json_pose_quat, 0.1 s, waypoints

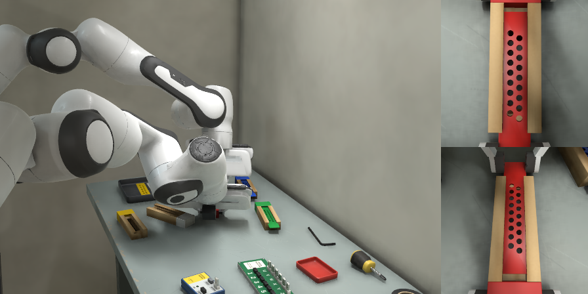R 680 214 20, 28 57 -78, 90 -44 0, 40. L 741 338 25, -15 -32 -93, -90 43 0, 24. Camera 200 -1006 596, 36 88 -30, 93 -38 1
{"right": {"position": [0.680, 0.214, 0.020], "rotation": [0.178, -0.799, -0.500, -0.284], "gripper": 0.040}, "left": {"position": [0.741, 0.338, 0.025], "rotation": [0.154, 0.523, -0.832, 0.097], "gripper": 0.024}}

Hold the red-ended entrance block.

{"right": {"rotation": [0.181, -0.799, -0.499, -0.283], "gripper": 0.000}, "left": {"position": [0.754, 0.367, 0.025], "rotation": [0.153, 0.525, -0.831, 0.099], "gripper": 0.000}}
